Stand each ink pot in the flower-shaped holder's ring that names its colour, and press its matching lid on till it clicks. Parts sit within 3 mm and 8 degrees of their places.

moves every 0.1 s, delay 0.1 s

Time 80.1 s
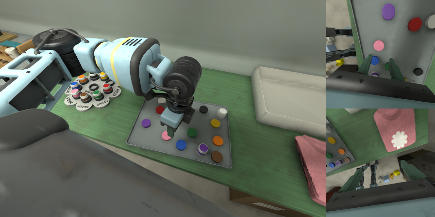C552 R600560264500600500591500458110e634521197 L510600306498600500551501586047e437543330 E525552

L543503474499510499500
L536505479500509499500
L528507484500507499500
L519507489500505500500
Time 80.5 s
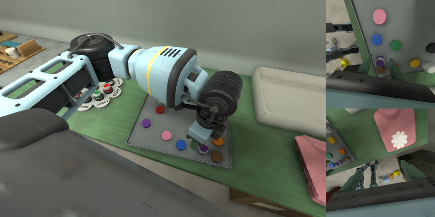C552 R600561265500600500591500458110e634521197 L529602295499600500564501577047e458545327 E525552

L511505493500504500500
L505503497
hold
hold
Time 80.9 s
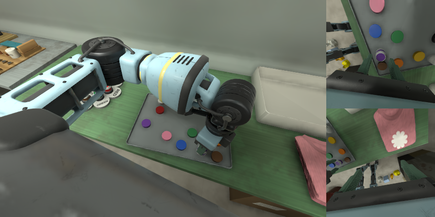C552 R600561265500600500591500458110e634521197 L534604293499600500567501574047e465546325 E525552

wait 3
L500504500
L500509500
L500513500
L501514500
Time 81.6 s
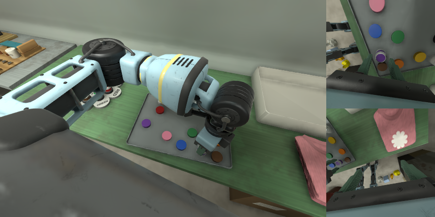C552 R600561265500600500591500458110e634521197 L534606293499600500567501574047e465547325 E525552

L500512500
L500509500
L500505500
L500502500
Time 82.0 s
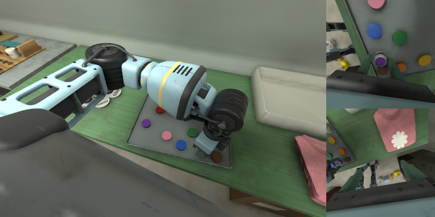C552 R600561265500600500591500458110e634521197 L534611293499600500567501574047e465550325 E525552

L500501500
L500501500500500500482
L500500500
hold
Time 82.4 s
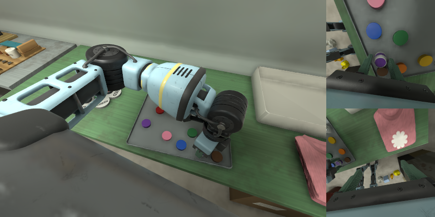C552 R600561265500600500591500458110e634521197 L534611293499600500567501574039e465551325 E525552

hold
L500497500
L500491500500500500494
L496486503
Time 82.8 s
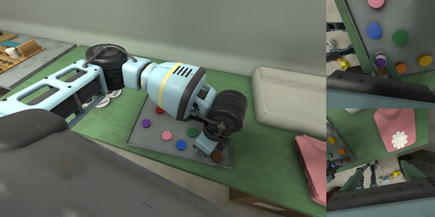C552 R600561265500600500591500458110e634521197 L534611293499600500567501574033e465550325 E525552

L490482508
L481483517
L471489526
L464495532e456493509
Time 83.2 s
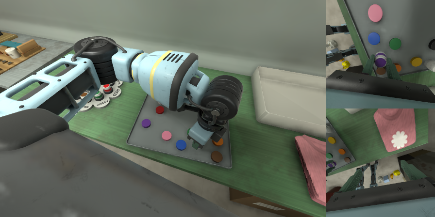C552 R600561265500600500591500458110e634521197 L529604296499600500567500574033e459547327 E525552

L460497534e451493507
L459496535
L459496536
L460496535
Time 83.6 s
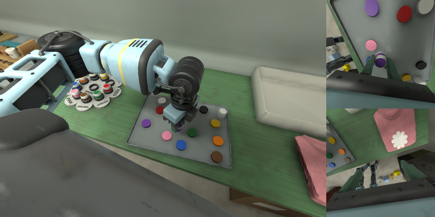C552 R600561265500600500591500458110e634521197 L511602312499600500567501574033e439544330 E525552

L459497536
L459497536
L459496536e457495490
L459496535e461494489
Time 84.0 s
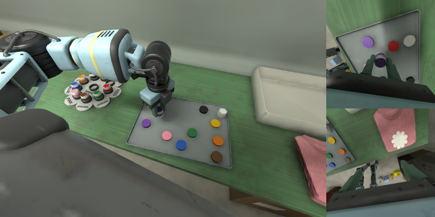C552 R600561265500600500591500458110e634521197 L493601327499600500567501574033e419544327 E525552

L459496536e465496488
L460497535e470498488
L460495536e472497487
L459496535e474498487
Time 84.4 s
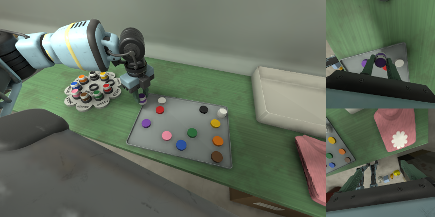C552 R600560264500600500591500458110e634521197 L475599342499600499567501574033e404542322 E525552

L459496535e478498488
L459497535e481499489
L460496536e487498492
L460496535
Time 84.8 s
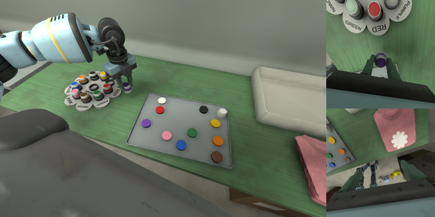C552 R600561264500600500591500458110e634521197 L458598357499600500567501574033e394541317 E525552

L459496535
L461497533
L463499532
L469501527
